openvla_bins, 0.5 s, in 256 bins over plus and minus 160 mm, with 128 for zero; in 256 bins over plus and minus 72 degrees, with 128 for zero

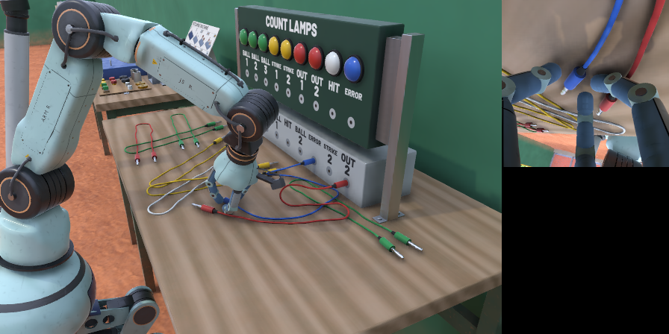R -53 76 894, -23 67 71, -74 36 -57, 27, tips 0 -36 147, 11 9 147, -13 8 147. Base. Camera 473, -3 -90 -43

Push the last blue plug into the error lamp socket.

128 128 128 128 128 128 64 128 128 128 128 125 128 128 128 128 128 128 128
